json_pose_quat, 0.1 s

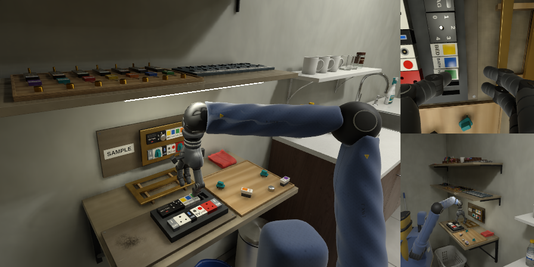R 552 127 74, 7 3 -100, 93 36 8, 52, tips 0 -38 176, 15 36 178, -15 36 178. Base. Camera -209 233 602, 91 -17 -38, -17 -98 2
{"arm": {"position": [0.552, 0.127, 0.074], "rotation": [0.021, 0.565, 0.824, 0.033], "gripper": 0.052, "thumb": [0.000, -0.038, 0.176], "index": [0.015, 0.036, 0.178], "middle": [-0.015, 0.036, 0.178]}, "base": [0.000, 0.000, 0.000]}

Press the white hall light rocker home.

{"arm": {"position": [0.556, 0.128, 0.056], "rotation": [0.026, 0.565, 0.824, 0.039], "gripper": 0.051, "thumb": [0.000, -0.038, 0.177]}}
